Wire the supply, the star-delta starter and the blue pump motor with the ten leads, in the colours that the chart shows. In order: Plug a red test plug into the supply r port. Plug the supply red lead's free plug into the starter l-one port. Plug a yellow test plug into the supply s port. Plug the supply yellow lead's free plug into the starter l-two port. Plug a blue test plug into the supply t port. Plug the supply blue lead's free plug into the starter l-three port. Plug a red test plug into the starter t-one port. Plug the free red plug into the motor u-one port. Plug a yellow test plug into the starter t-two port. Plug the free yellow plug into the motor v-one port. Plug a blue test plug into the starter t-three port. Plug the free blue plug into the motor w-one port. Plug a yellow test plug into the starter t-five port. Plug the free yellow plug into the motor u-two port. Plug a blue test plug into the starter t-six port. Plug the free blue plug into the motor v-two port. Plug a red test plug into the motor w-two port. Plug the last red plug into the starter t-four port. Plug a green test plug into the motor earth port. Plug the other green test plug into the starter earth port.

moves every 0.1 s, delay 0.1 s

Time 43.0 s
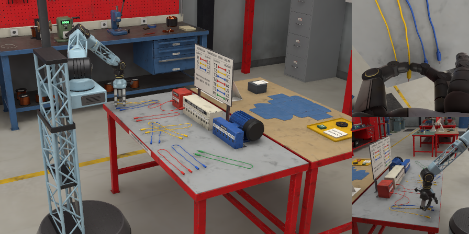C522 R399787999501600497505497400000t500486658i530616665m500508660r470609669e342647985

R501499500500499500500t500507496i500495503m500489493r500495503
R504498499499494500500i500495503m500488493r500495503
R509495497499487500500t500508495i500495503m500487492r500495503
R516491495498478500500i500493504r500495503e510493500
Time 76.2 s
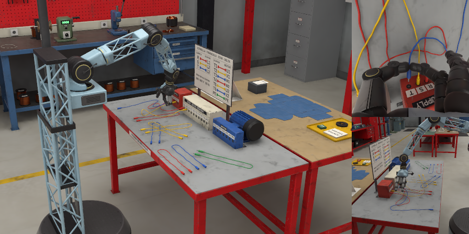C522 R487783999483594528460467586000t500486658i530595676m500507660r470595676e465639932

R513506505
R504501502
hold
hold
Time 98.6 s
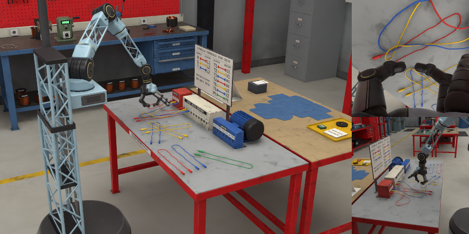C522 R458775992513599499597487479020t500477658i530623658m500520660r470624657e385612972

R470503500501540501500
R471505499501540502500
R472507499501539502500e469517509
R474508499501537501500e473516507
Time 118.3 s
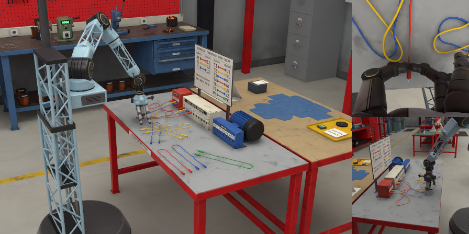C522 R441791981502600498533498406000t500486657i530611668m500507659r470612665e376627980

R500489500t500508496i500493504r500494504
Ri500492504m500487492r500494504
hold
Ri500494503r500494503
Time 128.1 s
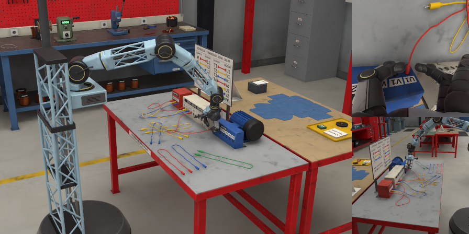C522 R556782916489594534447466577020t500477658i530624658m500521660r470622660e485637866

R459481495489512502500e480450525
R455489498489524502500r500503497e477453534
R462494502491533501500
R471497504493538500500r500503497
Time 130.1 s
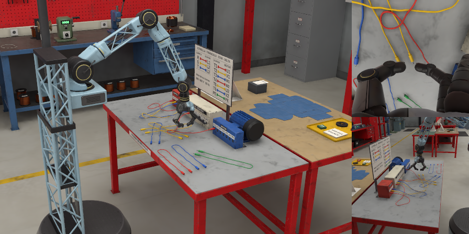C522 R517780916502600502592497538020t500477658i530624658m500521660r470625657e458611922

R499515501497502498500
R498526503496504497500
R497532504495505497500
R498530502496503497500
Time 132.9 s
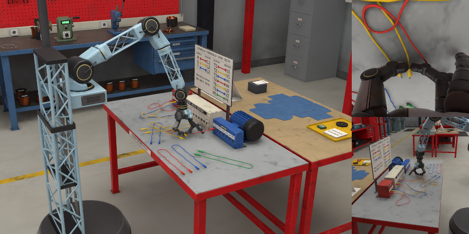C522 R517794917507600494594495533002t500484657i530613666m500509660r470611667e459622930

R500485499i500492505r500492505
R501493500i500492505r500492505
R500498500i500492504m500494497r500492504
hold
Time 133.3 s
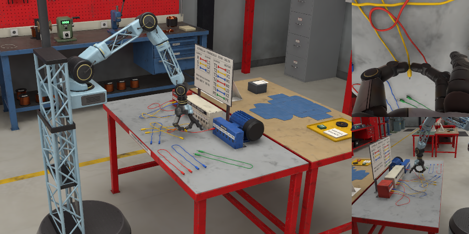C522 R517787916507600495594495533002t500484658i530603672m500510660r470602673e456617930

Ri500495502r500496502
R500501500i500496502r500497501
R500503500
R500507500
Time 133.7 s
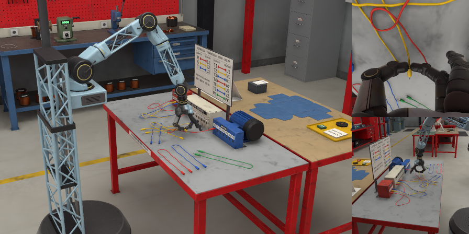C522 R517787917507600494594495533002t500484658i530596675m500510660r470596676e456617930

R500513500
R500518500e506515503
R500518500
R500515500
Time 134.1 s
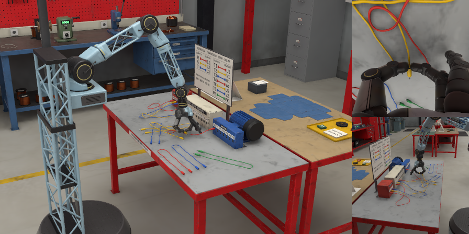C522 R517792917507600494594495533002t500485658i530594676m500510660r470595676e458621931

R500511499
R500508499t500504498m500493496
Rt500505498m500492496
R500506500t500506497m500491495
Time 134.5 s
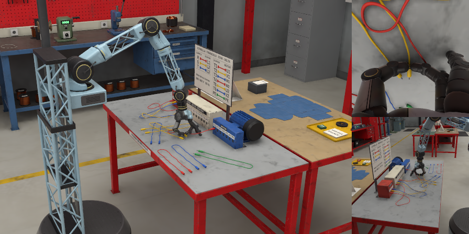C522 R517796917509599496594493533001t500485658i530596675m500509660r470595676e461624929

Rt500507497m500489494
R500505500498501503500t500507496m500488493
Rt500508496m500487493
R500500500500500500500
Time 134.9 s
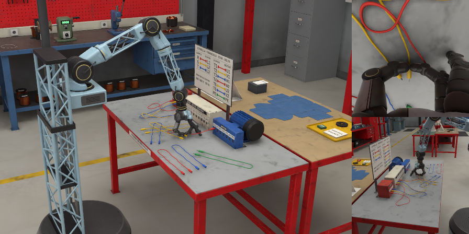C522 R517797917510599496594492533000t500486657i530597675m500508659r470595676e461623927

hold
R501501499t500508496
hold
hold
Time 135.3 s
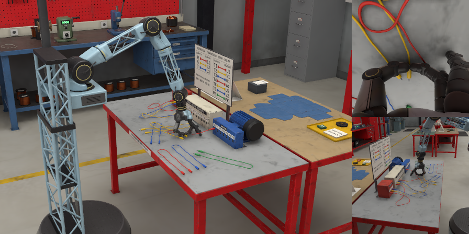C522 R517797917511599497594490533000t500486657i530596676m500508660r470595676e462622926

hold
hold
hold
R500500500500500500500
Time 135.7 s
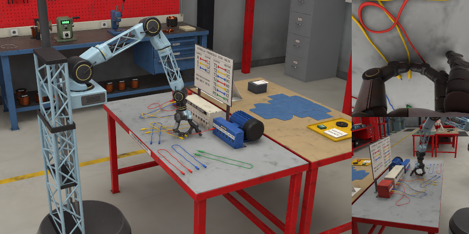C522 R517796917511599497594491533000t500487658i530596676m500508660r470595676e462623926

hold
hold
hold
Ri500500499r500501500
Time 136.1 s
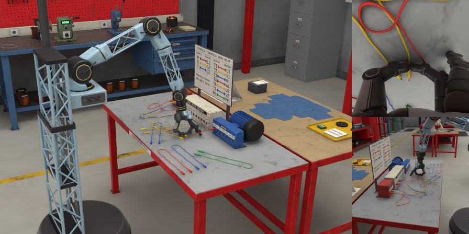C522 R517796917511599497594490533000t500487658i530596676m500508660r470595676e462622926

Rt500502498i500506497m500496496r500512494
Rt500494500i500518489m500507499r500520489
Rt500491500i500526484m500512500r500522487
Rt500490501i500520487m500513501r500518487
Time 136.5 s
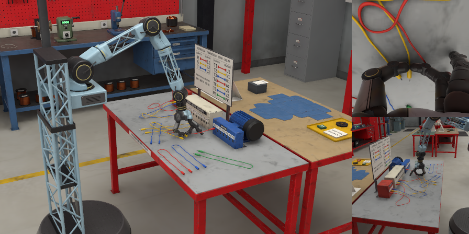C522 R517797917511599497594491533002t500485657i530607670m500510659r470609669e462622926

Rt500494501i500512491m500508501r500512490
Ri500505496
hold
hold
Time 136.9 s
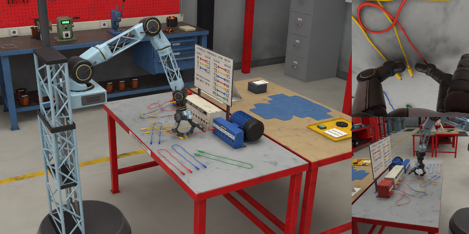C522 R517797917511599497594491533020t500477658i530623658m500521660r470624657e462623926

hold
R500501500500500501500
R500505499498500503500
R500506499498500504500
hold
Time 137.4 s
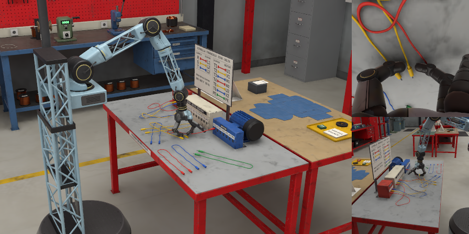C522 R517797917509600496594493533021t500477658i530625657m500521660r470625657e461624928

hold
hold
hold
hold
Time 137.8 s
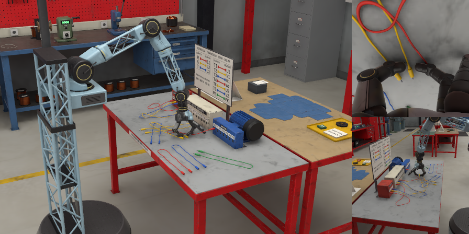C522 R517798917507600495594495533020t500477658i530625657m500521660r470625657e461626930

hold
R499501498t500505500m500497500
R499501496t500506500m500495500
hold
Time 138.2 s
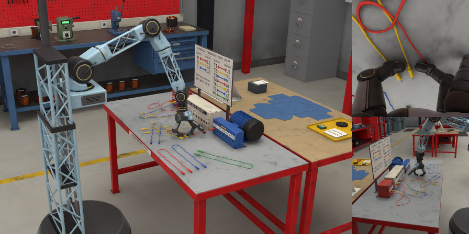C522 R517798916507600495594495533019t500478658i530625657m500520660r470625657e461626930

Rt500504500m500495500
Rm500495500
Rt500503500m500495500
Rt500503500m500495500
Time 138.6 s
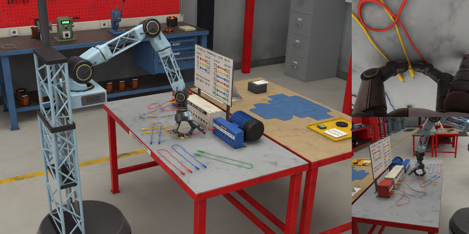C522 R517798916507600495594495533008t500483658i530625657m500514660r470625657e461625929

Rt500504500m500495500
Rt500504500m500500499
Rt500501499i500499501m500497498r500499501
Rt500502499i500497503m500494497r500495504
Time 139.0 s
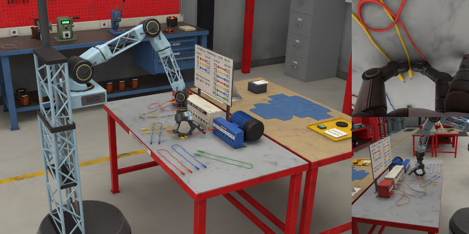C522 R517798916507600495594495533001t500486658i530625657m500511661r470625657e461625929

Ri500495504r500494505
R500496500t500502499r500494505
R500489500i500497503r500495504
R500481500t500503499i500495504m500495498r500495504
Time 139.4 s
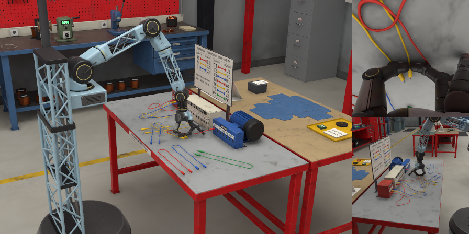C522 R517798916507600495594495533000t500486658i530620661m500509660r470619661e461625929

R500476500t500503498i500494505m500494497r500494504
R500479500499501500500t500504498m500494497r500494504
R500485500i500496503m500493496r500494504
R500493500t500505498m500492496r500495504
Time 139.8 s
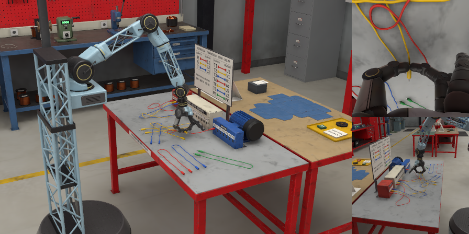C522 R517789916507600495594495532000t500487658i530615665m500508660r470613666e457618930

Rt500505497i500498501m500491495r500495504
R500500499t500506497i500497502r500494503
Rt500507496i500496503m500490494r500495503
R500499501500499500500i500494504m500489493r500496502
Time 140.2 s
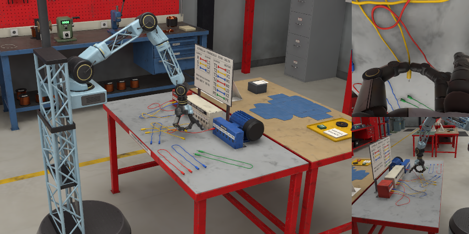C522 R517787915507600494595495532000t500487658i530612667m500508660r470607670e456617930

R499495505501494499500m500488493r500495502
R497491512502487498500t500508496r500494503
R494486523504476497500t500508495i500497502m500487492r500495503
R493485533505467497500i500496502r500496502
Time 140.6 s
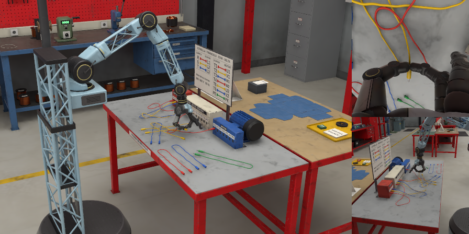C522 R516785918509600496591493541000t500487658i530606671m500508660r470600673e456614928

R492487540506462497500
R491492544507459498500
R491495546508459499500i500497502r500498501
R492496547509459500500i500496502e520505465
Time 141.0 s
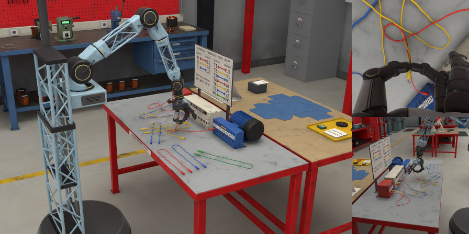C522 R513780935512599510556485581000t500487658i530602673m500508660r470596675e460606914

R492497548509458502500
R493499548508458503500
R496501548508459504500
R501504548508461505500i500498500
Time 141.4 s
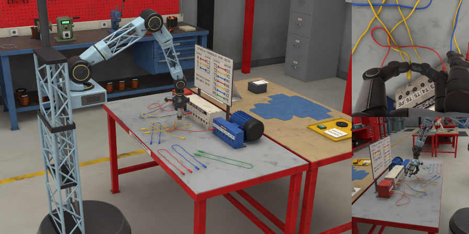C522 R509779955499597524499475597000t500487658i530598675m500508660r470595676e467610904

R515513541506469504500
R528521532504479503500i500498501
R528519522502489502500
R520512512
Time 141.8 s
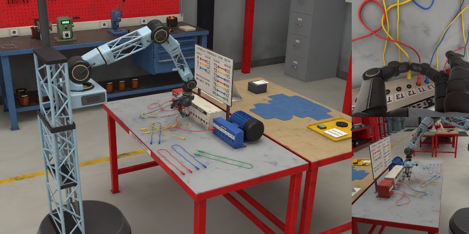C522 R516784974480594527455467583000t500487658i530596676m500508660r470595676e477632905

R510505505
hold
hold
hold
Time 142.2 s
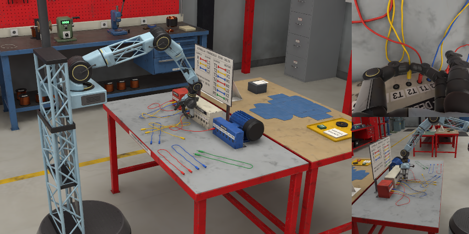C522 R520787976480594527454466582000t500487658i530595676m500508660r470594676e478636905

hold
R501500502
R503501503
R504502503
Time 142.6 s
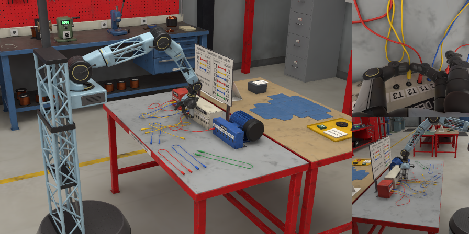C522 R520787976480594528455466582000t500487658i530595676m500508660r470594676e478636906

R504503503
R504502503
R505502503
R505502503
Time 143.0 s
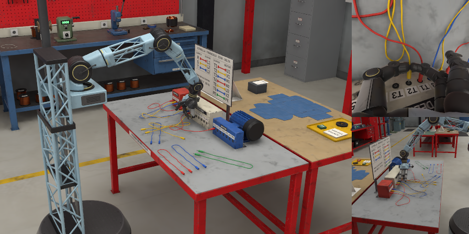C522 R522788978480594528455466582000t500487658i530595676m500508660r470594676e478638906

R504501503
R503498502502499497500
R502496501504498494500
R503495501505497492500
